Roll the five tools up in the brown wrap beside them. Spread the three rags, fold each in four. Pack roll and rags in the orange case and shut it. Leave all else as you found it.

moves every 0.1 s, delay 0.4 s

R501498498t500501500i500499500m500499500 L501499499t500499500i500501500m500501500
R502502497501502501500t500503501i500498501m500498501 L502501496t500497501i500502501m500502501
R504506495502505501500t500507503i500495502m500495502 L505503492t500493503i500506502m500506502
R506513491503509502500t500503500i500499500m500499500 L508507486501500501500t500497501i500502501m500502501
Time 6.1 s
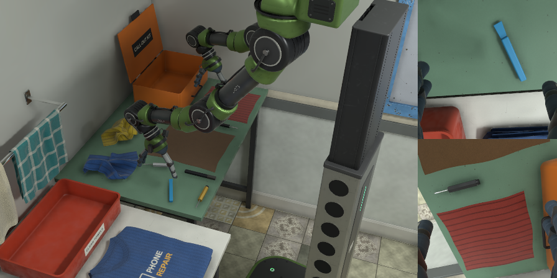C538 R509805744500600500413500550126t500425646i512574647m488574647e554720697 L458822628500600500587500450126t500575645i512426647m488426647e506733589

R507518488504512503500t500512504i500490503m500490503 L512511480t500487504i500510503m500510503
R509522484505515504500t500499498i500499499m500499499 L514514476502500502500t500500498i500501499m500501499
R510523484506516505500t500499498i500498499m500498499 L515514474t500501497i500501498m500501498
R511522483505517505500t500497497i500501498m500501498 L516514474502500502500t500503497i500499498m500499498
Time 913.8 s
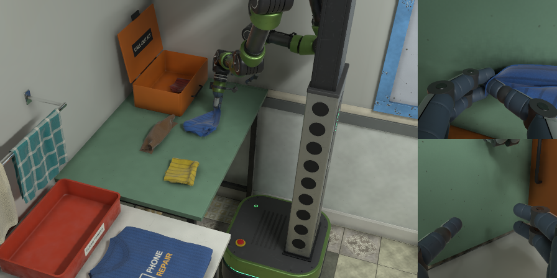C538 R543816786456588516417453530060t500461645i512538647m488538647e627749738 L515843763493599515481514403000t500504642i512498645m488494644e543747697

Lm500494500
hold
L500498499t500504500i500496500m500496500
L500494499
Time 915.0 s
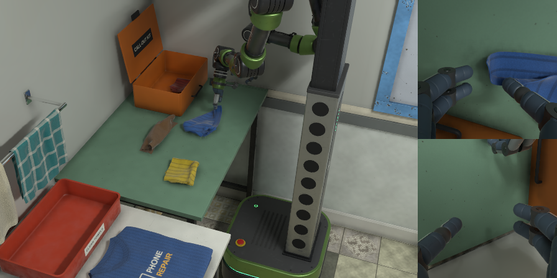C538 R543816786456588516417453530060t500461645i512538647m488538647e626749738 L515837763493599516481514403035t500527645i512474646m488474647e544749693

L492487467505482498500t500502500i500498500m500498500
L491491466504482498500
L490495465503482498500i500498500
L489497465503481497500t500501500m500499500
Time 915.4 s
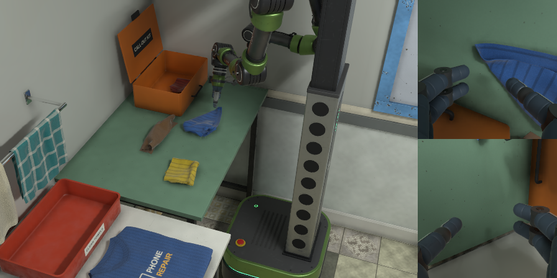C538 R543816786456588516417453530060t500461645i512538647m488538647e626749738 L514831758491598519492518402043t500531645i512471646m488470647e545753685

L490498464503481497500t500501500m500498500
L490498464502481497500t500501500
L490499463502482498500t500501500i500499500
L489499463502482498500
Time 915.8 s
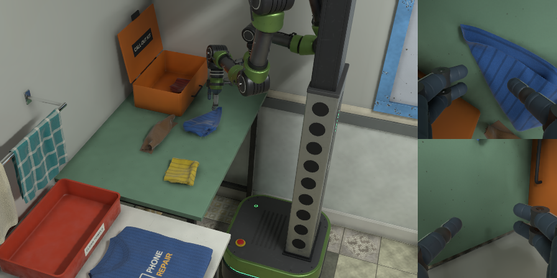C538 R543816786456588516417453530060t500461645i512538647m488538647e626749738 L510827746490597522514523404046t500532645i512469646m488469647e547756673

L489500464502483498500
L489501464501483499500
L489502466500485500500
L491503470500487500500
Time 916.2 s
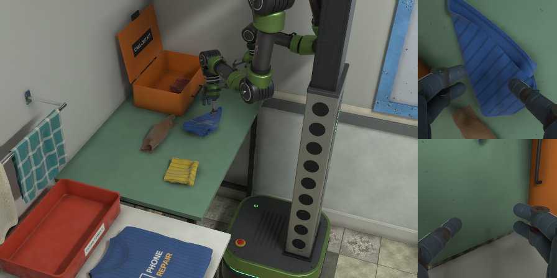C538 R543816786456588516417453530060t500461645i512538647m488538647e626749738 L506826734488597522537525411049t500533645i512468646m488467647e549757663

L493502478500490500500
L496501487
L498500494
hold
